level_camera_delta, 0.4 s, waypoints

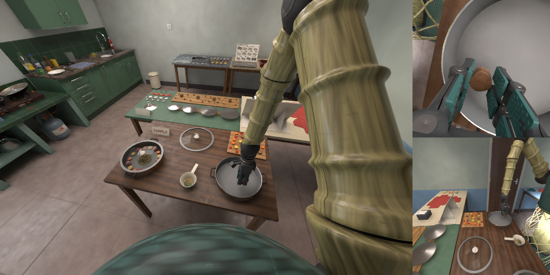R 199 698 392, -1 99 -17, 14 17 98, 30. Camera 802, 0 69 72, 100 0 0

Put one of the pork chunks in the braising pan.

R489500481499498501497
